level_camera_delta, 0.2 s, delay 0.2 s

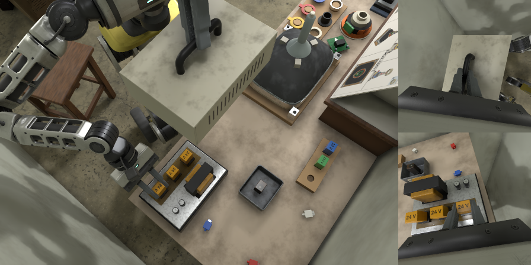R -147 800 160, 50 76 -42, -63 -1 -78, 27. L -21 370 293, 10 81 -58, -68 48 56, 12. Base. Camera 1620, -5 93 37, 100 5 0

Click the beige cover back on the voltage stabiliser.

R500497500500500499515 L500499501500500500488 B500500500
